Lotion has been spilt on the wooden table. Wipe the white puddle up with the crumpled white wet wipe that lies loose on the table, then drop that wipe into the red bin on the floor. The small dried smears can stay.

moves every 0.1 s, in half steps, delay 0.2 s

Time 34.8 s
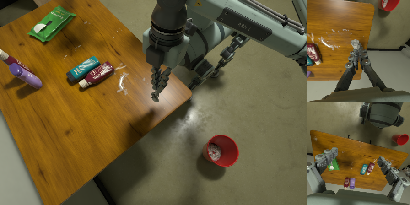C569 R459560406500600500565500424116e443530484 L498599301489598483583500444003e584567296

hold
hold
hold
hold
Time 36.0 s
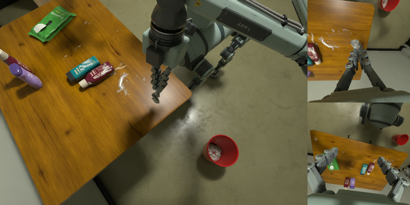C569 R459560406500600500565500424116e443530484 L498600301489598483583500444003e584567296

hold
hold
hold
hold
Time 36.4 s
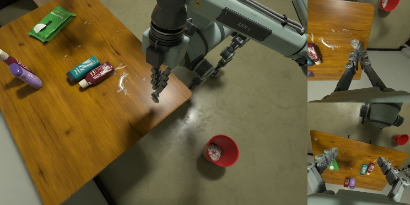C569 R459560406500600500565500424116e443530484 L498600301489598483583500444003e584567296

hold
hold
hold
hold
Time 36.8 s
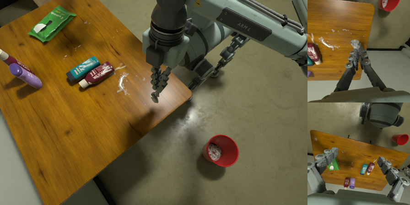C569 R459560406500600500565500424116e443530484 L498600301489598483583500444003e584567296

hold
hold
hold
hold
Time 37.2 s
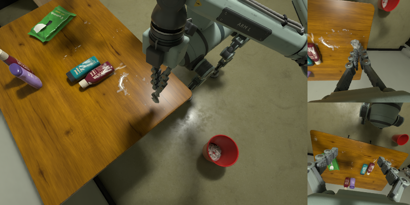C569 R459560406500600500565500424116e443530484 L498600301489598483583500444003e584567296

hold
hold
hold
hold
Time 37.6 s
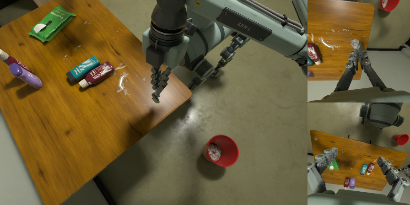C569 R459560406500600500565500424116e443530484 L498600301489598483583500444003e584567296

hold
hold
hold
L483508507
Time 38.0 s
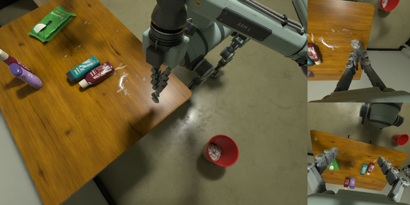C569 R459560406500600500565500424116e443530484 L498600301489598483583500444003e584567296

L465518511
L447528517
L438536521
L432538522
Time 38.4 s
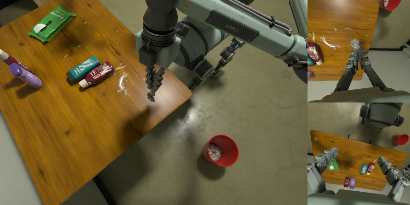C569 R459560406500600500565500424116e443530484 L491603304489598483583500444003e577568297

L432536522
L432536522
L433538524499500503500
L432538522
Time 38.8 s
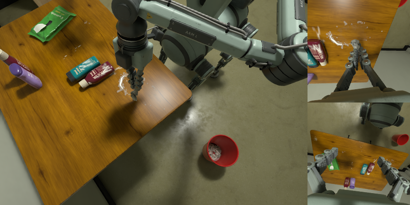C569 R459560406500600500565500424116e443530484 L474612309489598483583499444003e563572300

L437538519e449510521
L461544513e470510513
L487548505
L500542500
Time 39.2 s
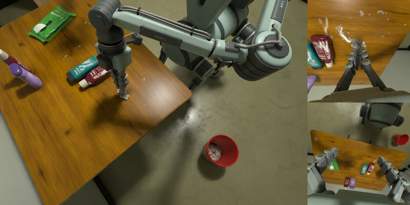C569 R459560406500600500565500424116e443529484 L463622313489598483583499444003e552574304

L500530500
L499516503
L496506505
L493502509
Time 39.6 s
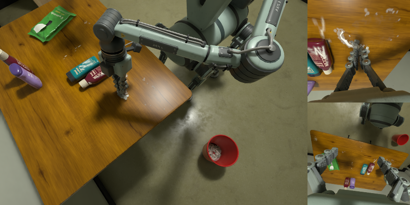C569 R459560406500600500565500424116e443530484 L463627313488598483583500444003e552578304

L493500509
L493500509
L493500509
L493500509
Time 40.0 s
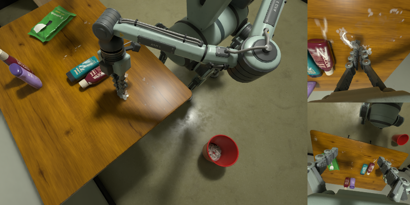C569 R459560406500600500565500424116e443530484 L461627315488598483583500444003e551578305

L495500508
L495500508
L496500509
L496500509
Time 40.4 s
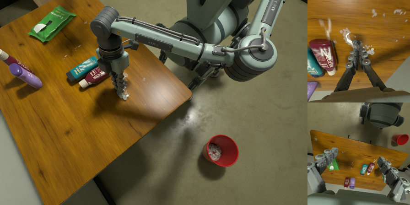C569 R459560406500600500565500424116e443530484 L460628317488598483583500444003e549578306

L494500510
L494500510
L496500509
L498500508
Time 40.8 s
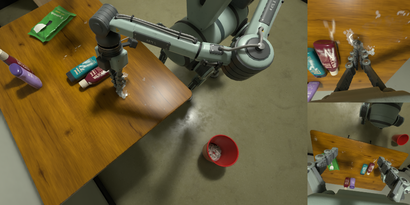C569 R459560406500600500565500424116e443530484 L459628318488598483583500444003e548578306

L498500508
L500500507
L500500507
L500500507
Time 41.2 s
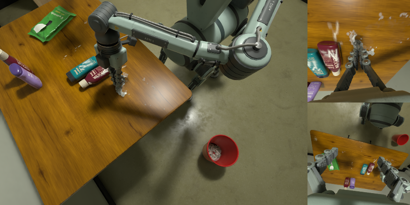C569 R459560406500600500565500424116e443530484 L459628320488598483583500444003e547578307

L500500507
L500500507
L498500508
L498500508
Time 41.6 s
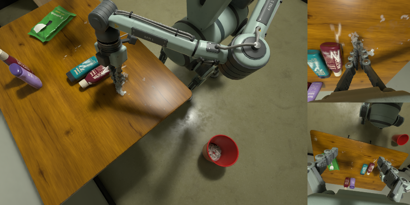C569 R459560406500600500565500424116e443530484 L459627322488598483583500444003e547578307

L501500509
L502500508
L501500509
L500500507
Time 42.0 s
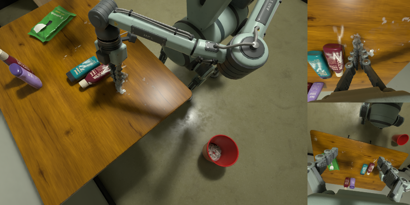C569 R459560406500600500565500424116e443530484 L459627324488598483583500444003e546579307

L501500509
L502500508
L502500508
L501500506
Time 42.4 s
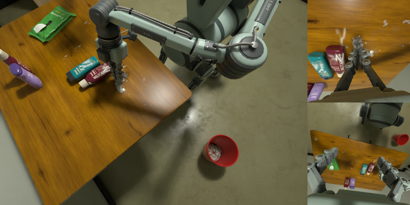C569 R459560406500600500565500424116e443530484 L459627325488598483583500444003e546579308

L502500508
L502500508
L502500508
L502500508
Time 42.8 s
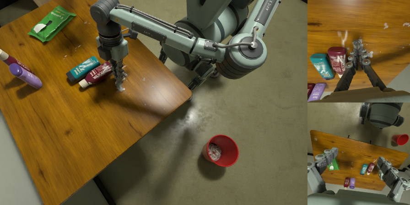C569 R459560406500600500565500424116e443530484 L460627327488598483583500444003e546579308

L502500508
L504500507
L504500507
L504500507
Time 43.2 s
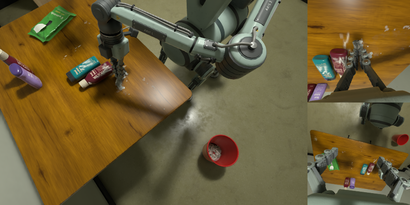C569 R459560406500600500565500424116e443530484 L460627329488598483583500444003e546579308

L504500507
L504500507
L504500507
L504500507
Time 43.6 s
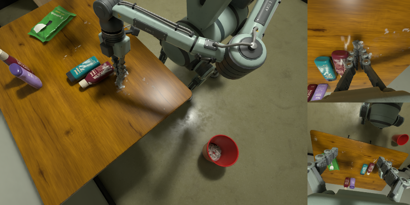C569 R459560406500600500565500424116e443530484 L461627330488598483583500444003e546579308

L506500506
L506500506
L504500507e503494498
hold
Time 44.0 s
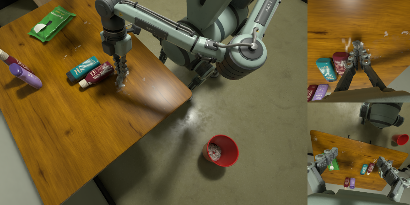C569 R459560406500600500565500424116e443530484 L462627332488598483583500444003e546580308

hold
hold
hold
hold
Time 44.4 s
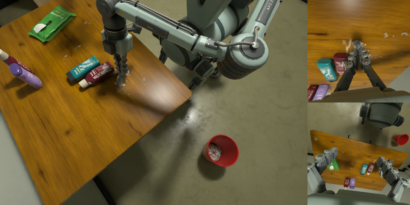C569 R459560406500600500565500424116e443529484 L462628332488598483583500444003e546579307

L504498502
L506498503
L508498505
L508500505
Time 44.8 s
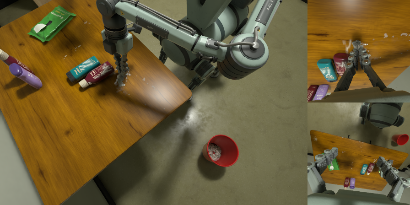C569 R459560406500600500565500424116e443529484 L463627333488598483583500444003e547579307

L508500505
L506500503
L509500504
L512500505
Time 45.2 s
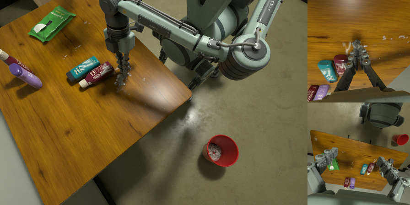C569 R459560406500600500565500424116e443529484 L465627334488598483583500444003e547579307

L511500503
L511500503
L513500502
L514500501
